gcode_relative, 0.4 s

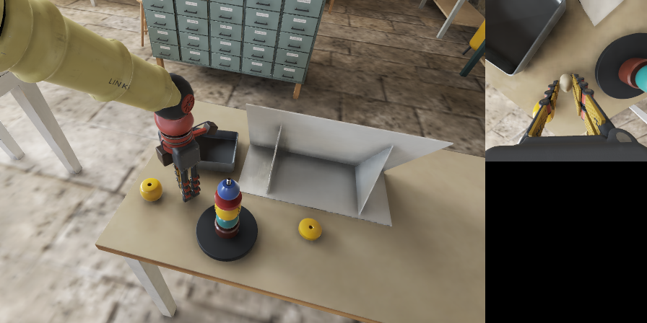R 659 -347 40, 0 -1 -100, -77 -64 0, 30. Camera 255 -461 604, 67 -4 -74, 1 -100 6

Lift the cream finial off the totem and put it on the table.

G91 G1 X0.5 Y0.0 Z-6.7 A0.0 B0.0 C0.0 S19.4
